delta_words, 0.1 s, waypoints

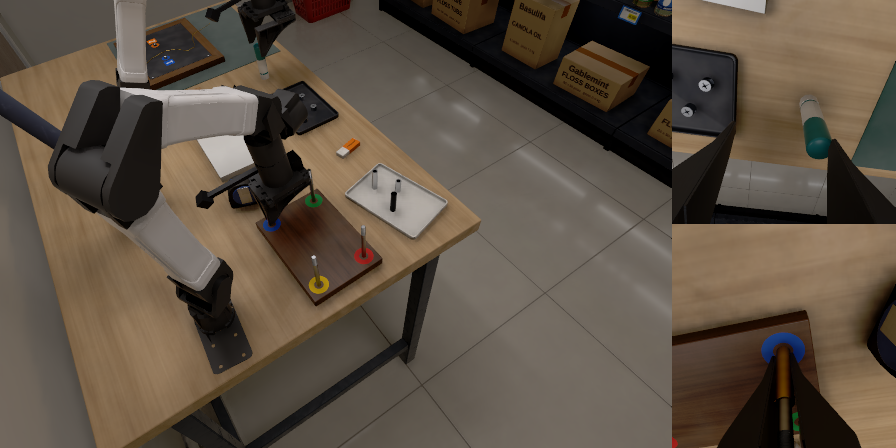R -169 634 507, 8 100 5, -57 0 82, 11. L -236 558 1002, 3 100 1, -51 0 86, 75. Camera 1474, -5 79 61, 100 6 0

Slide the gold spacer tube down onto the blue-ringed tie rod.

R right 0 tipnear 1 open 23 L right 0
